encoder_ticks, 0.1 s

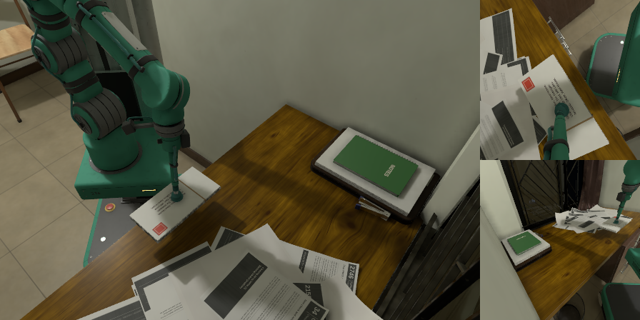R joints -51 -22 22 123 -32 59 -66, 326 227 92, 25 -4 -97, -90 -37 -22, 0. Torso joints 381. Camera 873 355 833, -67 5 -74, 7 100 0
1463,1796,2299,3452,1679,2720,1299,0,381

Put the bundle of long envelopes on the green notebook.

1458,1794,2298,3453,1672,2723,1306,0,381
